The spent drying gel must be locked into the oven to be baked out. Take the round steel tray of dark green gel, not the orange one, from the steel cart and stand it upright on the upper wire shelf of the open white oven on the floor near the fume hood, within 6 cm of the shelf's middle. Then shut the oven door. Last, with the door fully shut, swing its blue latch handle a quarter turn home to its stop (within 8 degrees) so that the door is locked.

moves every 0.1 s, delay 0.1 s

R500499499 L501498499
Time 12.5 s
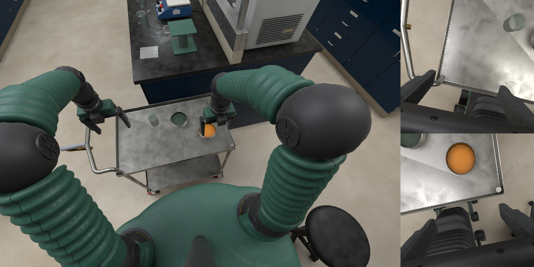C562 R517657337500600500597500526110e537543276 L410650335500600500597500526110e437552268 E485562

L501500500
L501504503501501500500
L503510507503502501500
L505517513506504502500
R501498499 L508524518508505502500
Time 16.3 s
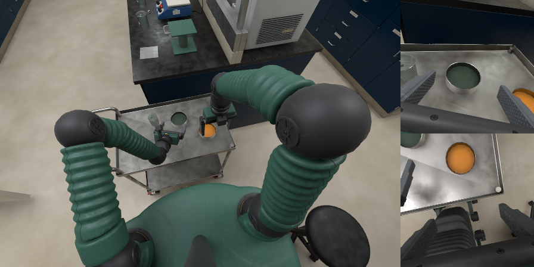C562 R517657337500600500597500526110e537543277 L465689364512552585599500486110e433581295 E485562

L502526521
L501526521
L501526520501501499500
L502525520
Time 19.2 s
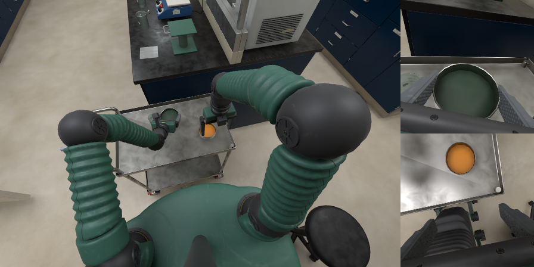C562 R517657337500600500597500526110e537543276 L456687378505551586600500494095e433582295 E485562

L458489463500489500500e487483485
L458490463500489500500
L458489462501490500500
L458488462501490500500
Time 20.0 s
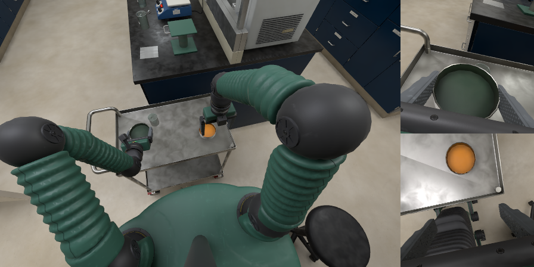C562 R518657337500600500597500526110e537543276 L423679348481552583597500523095e423568281 E485562

L490497491
hold
hold
hold
hold
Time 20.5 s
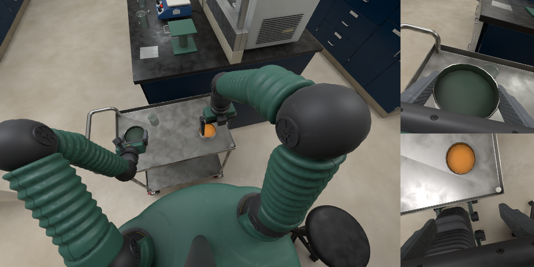C562 R518657337500600500597500526110e537543276 L419679345478552583597500525095e421566279 E485562

hold
L502498499
hold
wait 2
E508498
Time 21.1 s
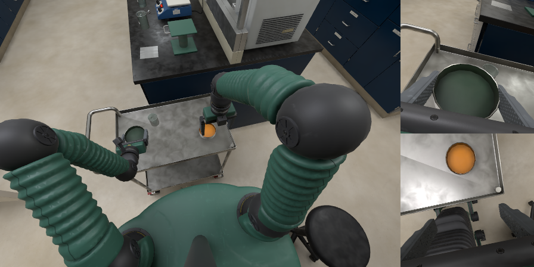C562 R518657337500600500597500526110e537543276 L420678345478552583597500525095e421566279 E485562

E531491
E564481
E597471
E619465
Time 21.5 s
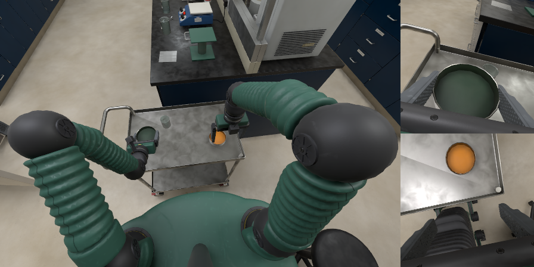C560 R534658332500600500600500510110e544544269 L439679356492552585600500509095e430567290 E494559

E626463
E615466
E589473
E553484
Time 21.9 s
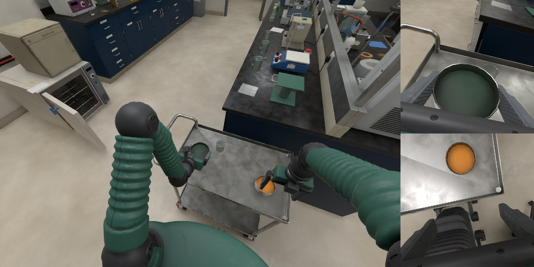C552 R575660304500600500593500464110e555547244 L500682368531552580593500463095e463570314 E521551

hold
hold
hold
hold
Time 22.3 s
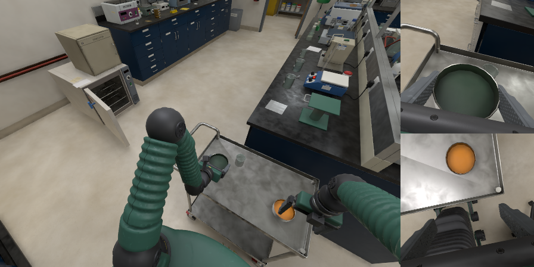C548 R587661289500600500585500448110e556548233 L525683365545552573585500447095e479571318 E532548

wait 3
B500503500
B500508500
B500513500
B500518500
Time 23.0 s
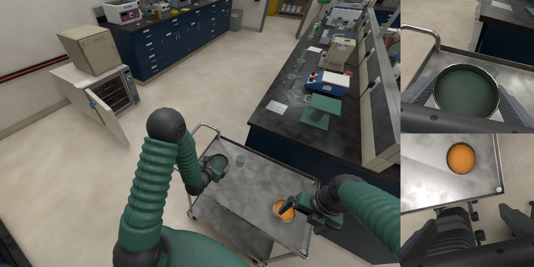C548 R587662289500600500585500447110e555548233 L525683365545552573585500447095e478571319 E532548

B500523500
B501528500
B501532500
B500537500
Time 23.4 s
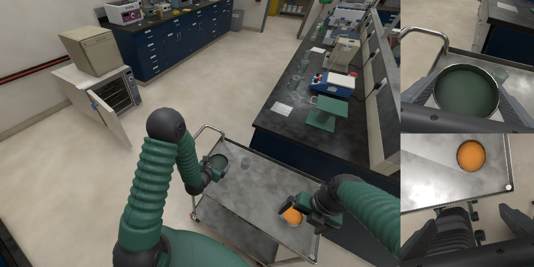C548 R587662289500600500585500447110e555548233 L525683366545552573585500447095e478571320 E532548

B500541499
B501545499
L498498500 B501549500
B501553500
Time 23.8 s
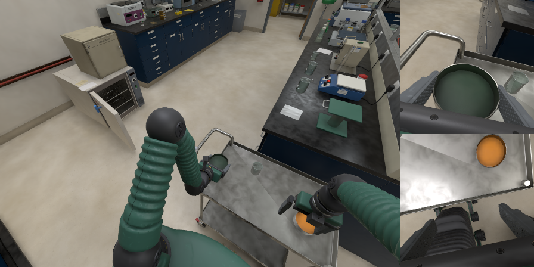C548 R587661289500600500585500447110e555548233 L525683366545552573585500447095e478571319 E532548

B501556500
B501559500
B500562500
B500565499
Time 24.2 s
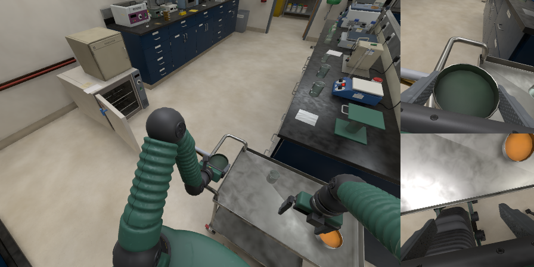C548 R587662289500600500585500447110e555548233 L525683365545552572585500447095e478571319 E532548

B501567499
B501569500
B501571500
B501572500
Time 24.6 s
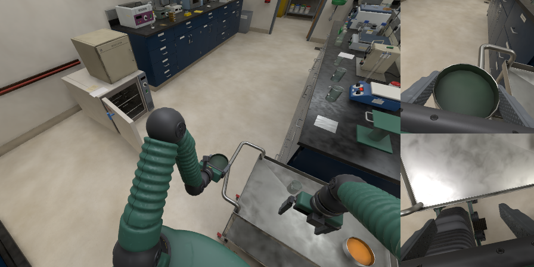C548 R587661289500600500585500447110e556548233 L525683365545552572585500447095e478571319 E532548

B501573500
B501573500
B501574499
B501574499
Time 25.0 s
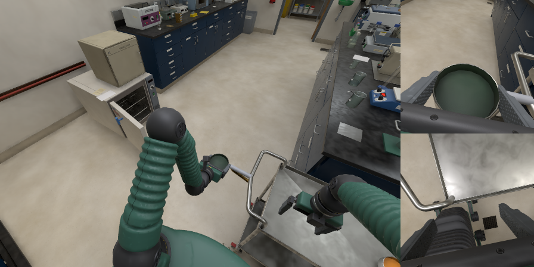C548 R587661289500600500585500447110e553548235 L525683365546552572585500447095e475571321 E532548

B501573500
B501572500
B501571500
B501569500
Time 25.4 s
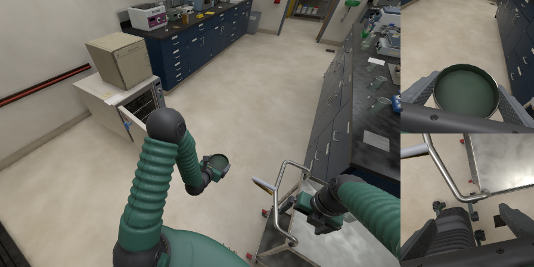C548 R587661289500600500585500447110e557548232 L526683365546552572585500447095e479571318 E532548

B501567500
B501565499
B501563499
B500560500
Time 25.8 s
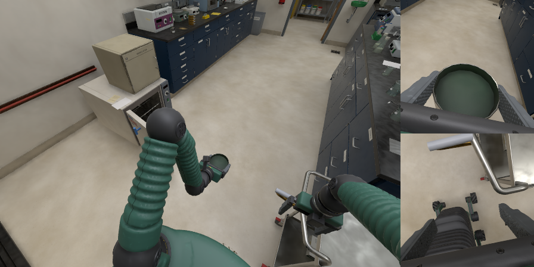C548 R587661289500600500585500447110e557548232 L526683365546552572585499447095e479571318 E532548

B500557500
B501553500
B501549500
B501546500
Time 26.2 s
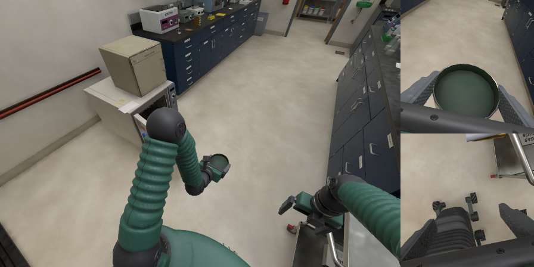C548 R588661289500600500585500447110e555548234 L526683365546552572585499447095e477571320 E532548

B501542500
B500537499
B500533499
B500528500
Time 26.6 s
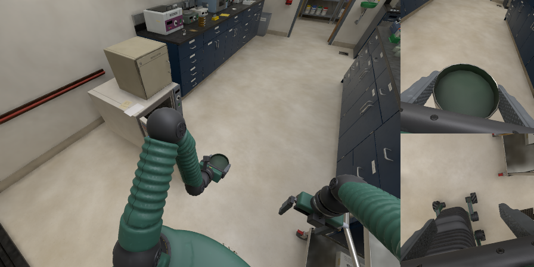C549 R588661288500600500585500447110e557548232 L526683365546552572585499447095e480571318 E532548

B500523500
B500519500
B501514500
B500508500
